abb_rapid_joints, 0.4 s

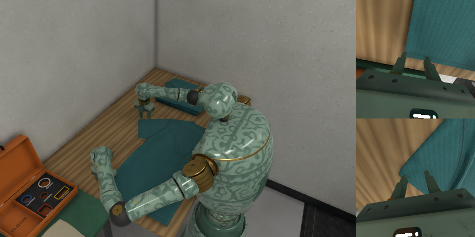R joints 78 20 -57 61 102 -124 -16, 628 -192 46, -1 0 -100, -100 -2 1, 44. L joints 71 53 -62 99 112 -117 -8, 514 308 45, 0 1 -100, -100 -3 0, 44. Torso joints 254. Base. Camera -118 885 1203, 33 -68 -66, -87 -48 6
T_ROB_R: MoveAbsJ [77.7,19.6,-56.8,60.9,101.8,-124.1,-15.7], vmax, fine, tool0;
T_ROB_R: g_MoveTo 43.8;
T_ROB_L: MoveAbsJ [70.8,52.6,-62.3,98.8,111.7,-117.3,-8.0], vmax, fine, tool0;
T_ROB_L: g_MoveTo 43.7;
Set_torso [253.6];
Set_base [0.0,0.0,0.0];

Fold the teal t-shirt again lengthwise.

T_ROB_R: MoveAbsJ [77.3,16.6,-56.2,54.2,95.8,-118.5,-22.3], vmax, fine, tool0;
T_ROB_L: MoveAbsJ [68.6,51.6,-62.0,97.2,108.4,-114.9,-10.2], vmax, fine, tool0;
